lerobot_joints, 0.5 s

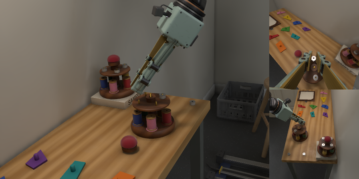R joints 33 50 104 -124 17 -37, 790 -595 156, 34 -51 -79, -83 -56 1, 18. Torso joints 160. Camera 1490 -179 487, -78 -48 -39, -49 87 -9
{"j1.pos": 33.2, "j2.pos": 50.2, "j3.pos": 104.2, "j4.pos": -124.0, "j5.pos": 16.8, "j6.pos": -37.0, "grip.pos": 10, "t1.pos": 159.8}

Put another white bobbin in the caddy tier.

{"j1.pos": 33.4, "j2.pos": 51.1, "j3.pos": 104.3, "j4.pos": -131.8, "j5.pos": 17.9, "j6.pos": -29.7, "grip.pos": 6, "t1.pos": 159.8}
